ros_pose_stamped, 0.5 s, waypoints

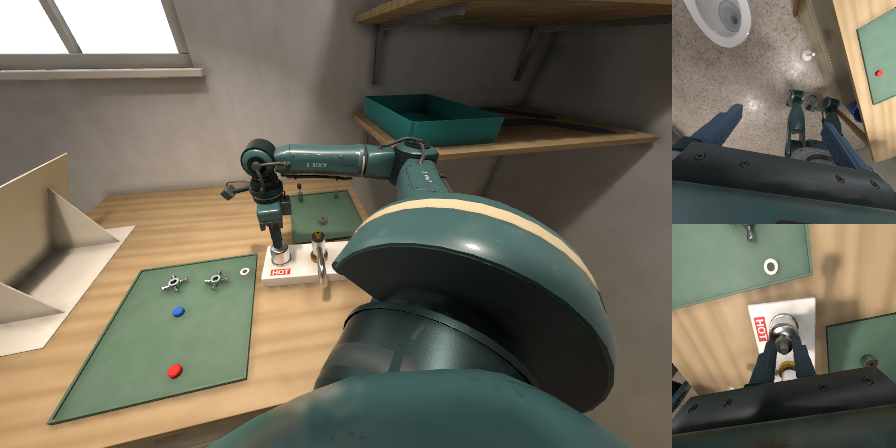R 408 -370 934, 0 0 -100, 67 -74 0, 23. L 307 281 1163, 0 0 -100, 0 -100 0, 110. Base. Head -61 38. Camera 72 -75 1309, 39 -69 -61, -87 -49 0
right_pose: {position: {x: 0.4082, y: -0.3701, z: 0.9341}, orientation: {x: -0.934, y: -0.358, z: 0.000, w: 0.000}}
right_gripper: {position: 0.0225}
left_pose: {position: {x: 0.3069, y: 0.2810, z: 1.1625}, orientation: {x: 1.000, y: 0.000, z: 0.000, w: 0.000}}
left_gripper: {position: 0.1100}
base: {forward: 0.0000, left: 0.0000, turn_left: 0.000}
head: {pan: -1.056, tilt: 0.661}

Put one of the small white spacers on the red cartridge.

right_pose: {position: {x: 0.4084, y: -0.3703, z: 0.9198}, orientation: {x: -0.934, y: -0.358, z: -0.001, w: 0.000}}
right_gripper: {position: 0.0000}
